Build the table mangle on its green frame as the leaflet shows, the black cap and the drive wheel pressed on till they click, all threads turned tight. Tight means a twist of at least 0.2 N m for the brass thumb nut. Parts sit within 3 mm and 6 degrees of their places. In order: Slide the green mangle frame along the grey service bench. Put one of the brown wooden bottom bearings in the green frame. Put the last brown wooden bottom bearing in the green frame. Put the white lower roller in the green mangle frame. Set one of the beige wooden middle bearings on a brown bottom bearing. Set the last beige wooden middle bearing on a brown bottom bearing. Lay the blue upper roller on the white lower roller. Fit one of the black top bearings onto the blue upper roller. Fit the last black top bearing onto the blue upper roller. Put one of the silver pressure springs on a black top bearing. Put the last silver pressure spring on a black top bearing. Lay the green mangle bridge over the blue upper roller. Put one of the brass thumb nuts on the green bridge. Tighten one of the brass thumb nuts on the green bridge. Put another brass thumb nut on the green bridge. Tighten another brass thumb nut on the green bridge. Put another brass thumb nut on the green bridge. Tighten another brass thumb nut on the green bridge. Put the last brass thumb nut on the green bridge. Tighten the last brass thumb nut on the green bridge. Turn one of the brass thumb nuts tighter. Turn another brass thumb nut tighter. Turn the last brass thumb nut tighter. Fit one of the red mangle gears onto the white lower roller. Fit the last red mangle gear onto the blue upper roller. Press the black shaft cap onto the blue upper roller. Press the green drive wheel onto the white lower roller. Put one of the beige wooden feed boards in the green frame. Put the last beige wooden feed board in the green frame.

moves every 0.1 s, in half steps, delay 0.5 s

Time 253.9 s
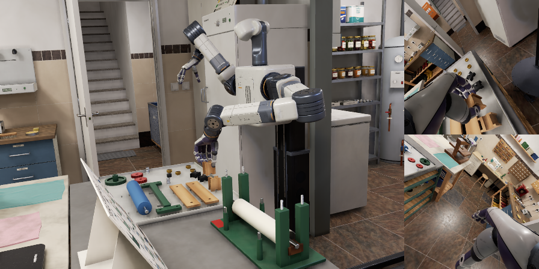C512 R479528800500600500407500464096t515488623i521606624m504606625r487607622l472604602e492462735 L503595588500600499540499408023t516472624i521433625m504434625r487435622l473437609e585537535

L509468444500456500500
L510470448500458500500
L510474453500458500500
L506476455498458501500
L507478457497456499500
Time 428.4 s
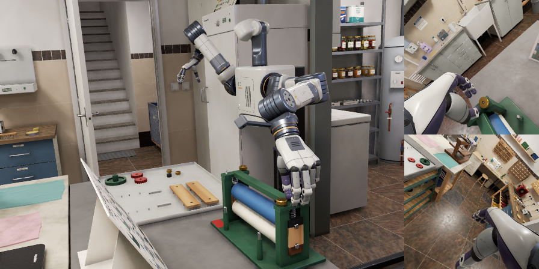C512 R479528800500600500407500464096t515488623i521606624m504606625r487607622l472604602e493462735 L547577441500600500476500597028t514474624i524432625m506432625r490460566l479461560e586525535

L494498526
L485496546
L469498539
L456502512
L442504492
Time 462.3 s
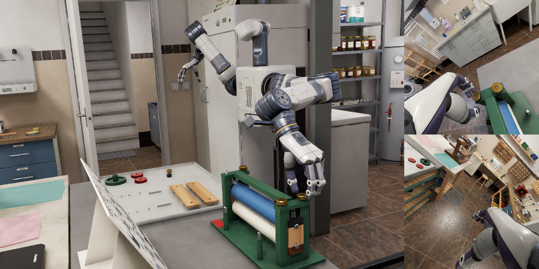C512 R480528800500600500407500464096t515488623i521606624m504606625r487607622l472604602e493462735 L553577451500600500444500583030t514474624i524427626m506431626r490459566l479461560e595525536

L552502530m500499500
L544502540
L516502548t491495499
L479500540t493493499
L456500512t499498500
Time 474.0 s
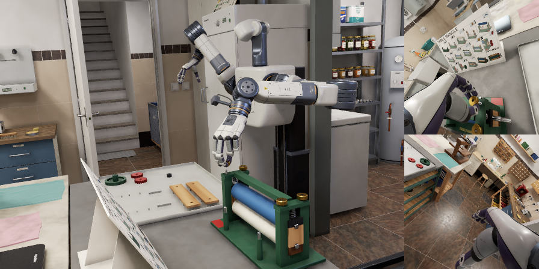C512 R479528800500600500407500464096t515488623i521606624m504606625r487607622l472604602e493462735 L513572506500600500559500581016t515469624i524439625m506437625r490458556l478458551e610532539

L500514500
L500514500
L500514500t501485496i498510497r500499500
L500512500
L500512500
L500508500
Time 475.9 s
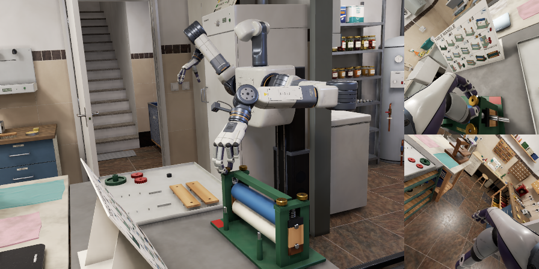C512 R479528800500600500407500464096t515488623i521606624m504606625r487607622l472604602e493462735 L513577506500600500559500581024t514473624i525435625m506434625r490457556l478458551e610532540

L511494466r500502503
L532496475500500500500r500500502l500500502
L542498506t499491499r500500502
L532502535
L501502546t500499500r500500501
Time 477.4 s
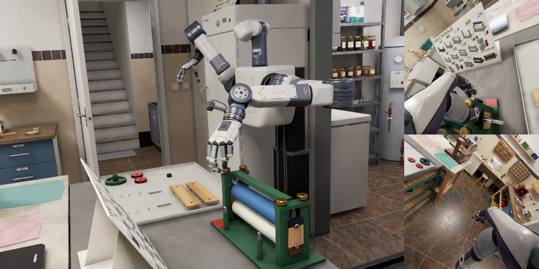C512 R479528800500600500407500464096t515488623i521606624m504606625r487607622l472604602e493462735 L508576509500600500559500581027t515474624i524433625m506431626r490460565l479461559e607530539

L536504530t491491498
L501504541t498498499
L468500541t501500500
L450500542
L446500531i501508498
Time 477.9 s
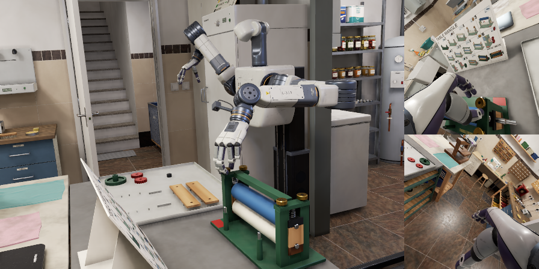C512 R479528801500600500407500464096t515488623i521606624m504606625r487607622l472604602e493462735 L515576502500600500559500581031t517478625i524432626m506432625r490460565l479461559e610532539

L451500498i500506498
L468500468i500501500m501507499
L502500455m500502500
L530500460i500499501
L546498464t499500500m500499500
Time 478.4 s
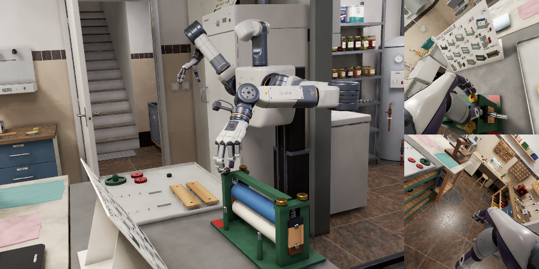C512 R479528800500600500407500464096t515488623i521606624m504606625r487607622l472604602e493462735 L513577509500600500558500581032t515474624i524430626m506426626r490460565l479461559e612532540

L552498475m500499500
L554502501t490494499
Re500498500 L535504528t493492499e536526514
L499504542t499498500
L467498542
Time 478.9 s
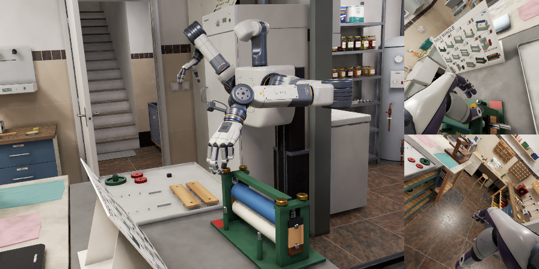C512 R479528800500600500407500464096t515488623i521606624m504606625r487607622l472604602e493462735 L510576504500600500559500581030t524478625i524432626m506432625r490460565l479461559e607530538

L449500543t502501500i500502499
L448500530i500507498
L452500500i500506499
L463500473i500501500m500506498
L479500471
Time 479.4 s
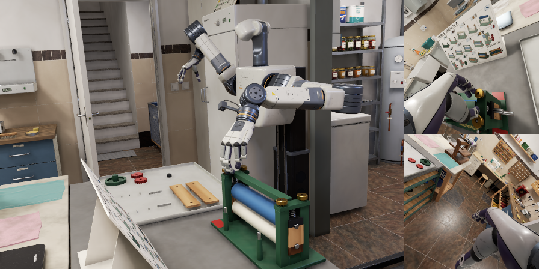C512 R480528799500600500407500464096t515488623i521606624m504606625r487607622l472604602e493462735 L518577506500600500558501581029t513474624i523427626m506432625r490460565l479461559e615535541

Li500499500m500501500
hold
Lm500499500
Lm500499500
hold
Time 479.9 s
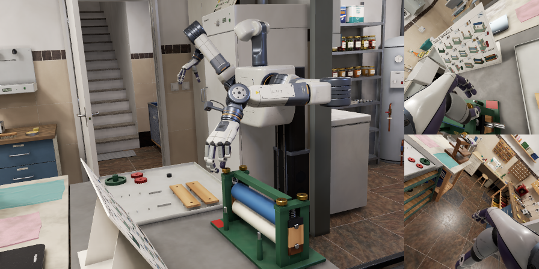C512 R479528800500600500407500464096t515488623i521606624m504606625r487607622l472604602e493462735 L507576507500600500559500581027t515474624i524433625m506432625r490460565l479461559e605529538

L506502494
L522502483
L538500474
L547498466
L552498475t493499500
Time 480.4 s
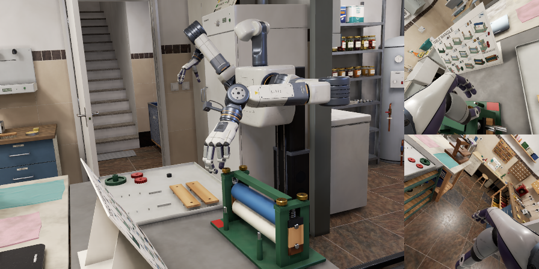C512 R479528800500600500407500464096t515488623i521606624m504606625r487607622l472604602e493462735 L507576506500600500559500581028t515474624i524432625m506432625r490460565l479461559e604528538

L555502499
L537504527t492492498
L499504542t498498499
L467498542t501500500
L450500542
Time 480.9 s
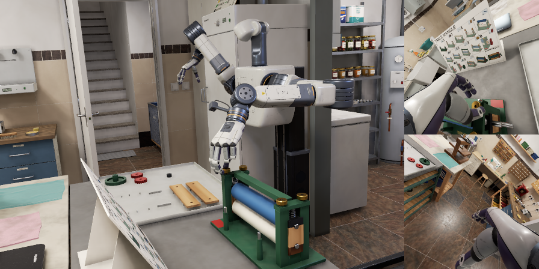C512 R479528801500600500407500464096t515488623i521606624m504606625r487607622l472604602e493462735 L512576503500600500559500581035t523482625i524432625m506431625r490460565l479461559e608531539

L448500530i500508499
L451500498m501505499
L468500468i500501500m500507499
L502500455m500502500
L530502460i500499500
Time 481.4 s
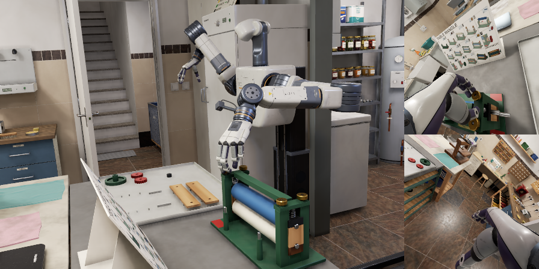C512 R480528800500600500407500464096t515488623i521606624m504606625r487607622l472604602e493462735 L515576508500600500558501581032t514474624i524426626m506430625r490460565l479461559e613534541

L546498464m500499500
L552498475t493498500
L554502501t490493499
L535506528t492491498
L499506542t499498499
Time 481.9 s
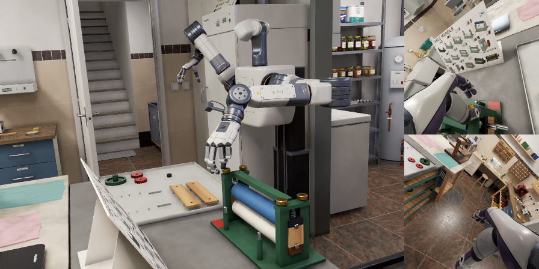C512 R479528800500600500407500464096t515488623i521606624m504606625r487607622l472604602e493462735 L509577505500600500559500581028t518476625i524433625m506432625r490460565l479461559e605529538

L468500541t501500500
L450498542
L448500530i501508499
L451500498i500507499m501505499
L468500468i500501500m501507498
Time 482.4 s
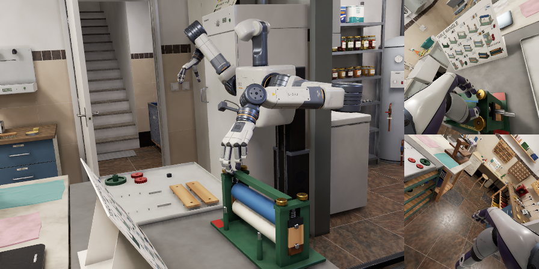C512 R480528799500600500407500464096t515488623i521606624m504606625r487607622l472604602e493462735 L519577505500600500559500581027t513473624i524431625m506432625r490460565l479461559e615534541

L500498456m500502499
L530500460
L546498464m500499500
L552498475m500499501
Re501500502 L554504501e545530518
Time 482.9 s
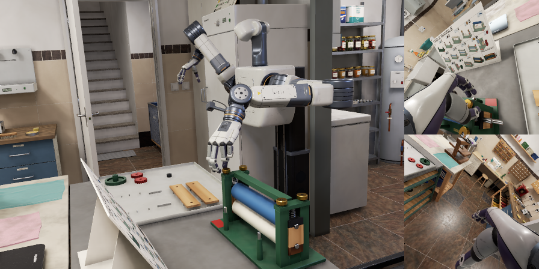C512 R479528800500600500407500464096t515488623i521606624m504606625r487607622l472604602e493462735 L508577509500600500559500581027t515474624i524433625m506431625r490460565l479461559e607530538

L537508527t492493498
L499506542t498498500
L468500541t500500501
L450500542t502501501
L448500530i500508499
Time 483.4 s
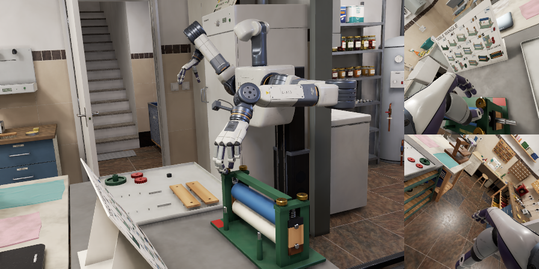C512 R479528801500600500407500464096t515488623i521606624m504606625r487607622l472604602e493462735 L515576502500600500559500581030t517477625i524432625m506432625r490460565l479461559e610532539

L451500498i500506499
L469500467i500501500m500507498
L502500455i500499500m500502499
L523502464
L523500480m500499500
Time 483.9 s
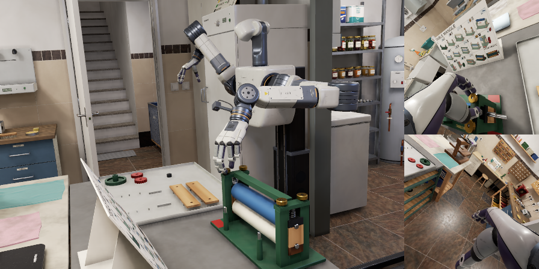C512 R479528800500600500407500464096t515488623i521606624m504606625r487607622l472604602e493462735 L514577508500600499558501581032t514475625i524428626m506427627r490460565l479461559e612533540

Lt494498499
Lt490497499
Lt489495498
Lt488494498
Lt488491498
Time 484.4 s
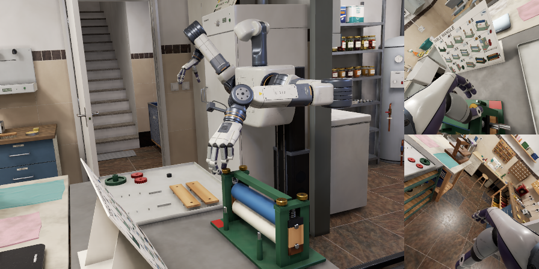C512 R479528800500600500407500464096t515488623i521606624m504606625r487607622l472604602e493462735 L510577504500600500559500581030t522477625i524432625m506432625r490460565l479461559e607530538

Lt489489498
L516500484t491487497
L530498471t494486497
L540498486t498485497
L541502523t503495500
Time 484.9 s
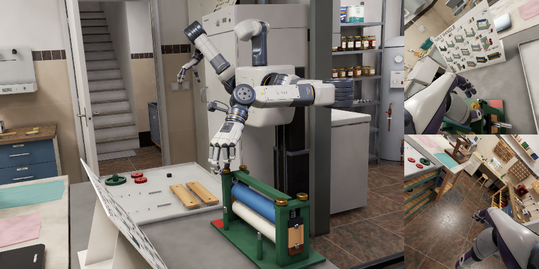C512 R479528800500600500407500464096t515488623i521606624m504606625r487607622l472604602e493462735 L511577504500600500559500581035t518482625i524432625m506432625r490460565l479461559e608530539

L520502546500500500500t506504502
L487500546t506507502
L460500539
L448502539i501507499
L450500517i500509499
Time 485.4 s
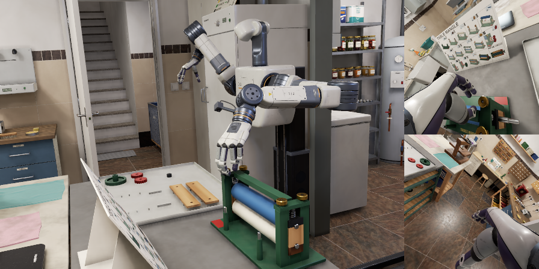C512 R479528800500600500407500464096t515488623i521606624m504606625r487607622l472604602e493462735 L516577501500600500559500581021t508468622i524432625m506432625r490460565l479461559e611532540

L453498486m501507499
L480498461i500501500
L515502457i500499500m500501500
L540502461
L550498462
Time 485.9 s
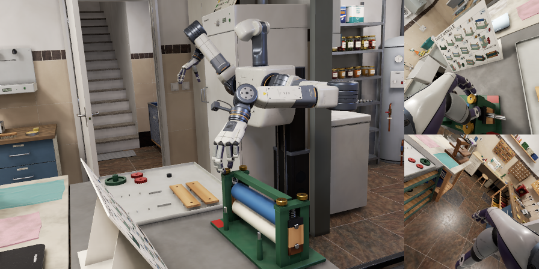C512 R479528799500600500407500464096t515488623i521606624m504606625r487607622l472604602e493462735 L512577510500600500558500581031t515474624i524431625m506426626r490460565l479461559e611532540

L553500484t491497500
L550508515t490493499
L520510539t497497500
L487504542t500499500
L458498540t502501500
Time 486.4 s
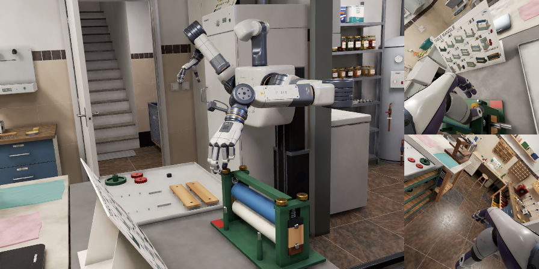C512 R479528800500600500407500464096t515488623i521606624m504606625r487607622l472604602e493462735 L511576503500600500559500581032t523479625i524432625m506432625r490460565l479461559e607530539

L448498542
L448498518i500509499
L454498485i500503499
L482498460m500505499
L514500455i500499500m500501499
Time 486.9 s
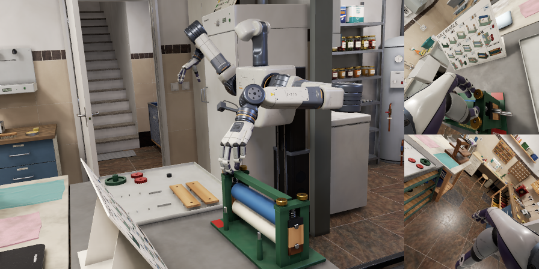C512 R480528799500600500407500464096t515488623i521606624m504606625r487607622l472604602e493462735 L517577506500600500558500581030t514474624i523425626m506432625r490460565l479461559e614534541

L540500461
L549498465m500499500
L554502485t491497500
Re501500502 L550510515t491496500e547534517
L522510538
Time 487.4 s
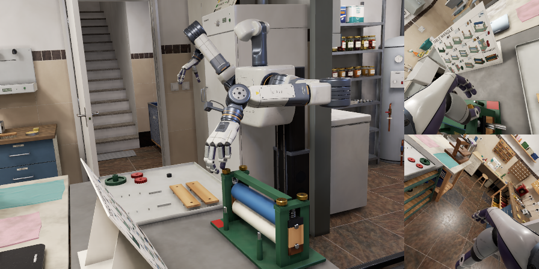C512 R479528800500600500407500464096t515488623i521606624m504606625r487607622l472604602e493462735 L508577506500600500559500581027t515475624i524433625m506432625r490460565l479461559e605529538

L484502544t500499500
L459500542t502501500
L448500542
L450500517t501501500i500508499
L454500485m501507499
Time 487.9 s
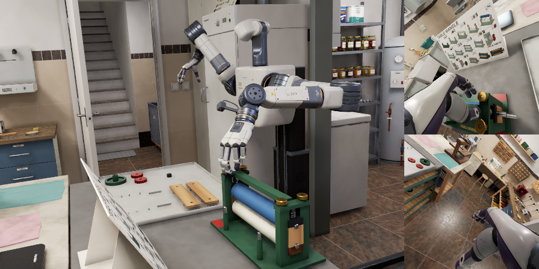C512 R480528800500600500407500464096t515488623i521606624m504606625r487607622l472604602e493462735 L519577503500600500559500581028t514474624i524432625m506432625r490460565l479461559e614534541

L482500460i500501500
L515500457i500499500m500501500
L540498461
L548496463
L540498470t491497499
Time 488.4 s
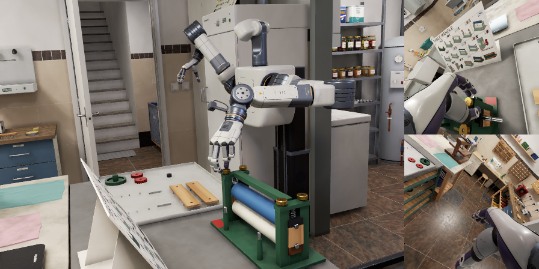C512 R479528800500600500407500464096t515488623i521606624m504606625r487607622l472604602e493462735 L509577510500600500559500581029t515475624i524432625m506430625r490460565l479461559e609531539

L524504477t490493499
hold
Lt500499500
hold
L500496504t502501500
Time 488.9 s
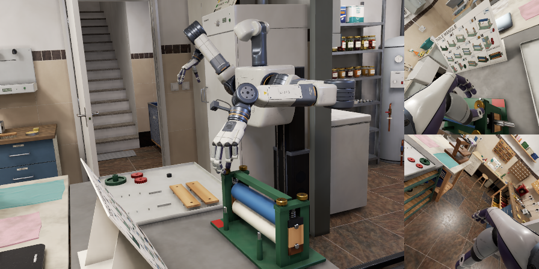C512 R479528801500600500407500464096t515488623i521606624m504606625r487607622l472604602e493462735 L514575502500600500559500581032t520479625i524432625m506432625r490460565l479461559e609531539

hold
L512502514
L525506536
L515506547
L488502544
